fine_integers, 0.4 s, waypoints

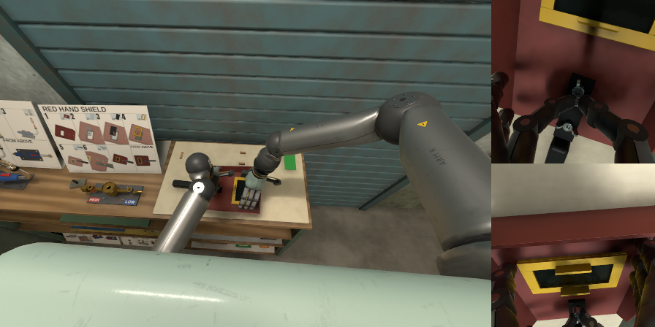R 461 25 34, -4 28 -96, -100 -2 4, 126, tips 0 -76 145, 23 74 146, 0 74 147, -23 75 147. L 463 159 45, 18 -5 -98, -97 -16 -17, 1, tips 0 14 145, 23 -77 145, 0 -5 146, -23 -77 145. Base. Head 4 57. Camera 122 6 770, 54 4 -84, 8 -100 0
46139,2478,3383,-20938,20751,3491,12610,0,-7577,14508,2303,7407,14621,0,7377,14686,-2303,7453,14668,46302,15931,4480,-23212,19793,-2619,127,0,1417,14520,2303,-7750,14505,0,-480,14650,-2303,-7737,14498,0,0,0,758,10013

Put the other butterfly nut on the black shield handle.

46042,2368,2507,-20868,20833,3529,11694,0,-7260,14631,2303,6658,14913,0,7337,14695,-2303,7443,14676,46416,15916,4449,-22967,19631,-3262,1915,0,2398,14465,2303,-8850,13905,0,-1650,14653,-2303,-8937,13848,2,-34,-1,732,10007
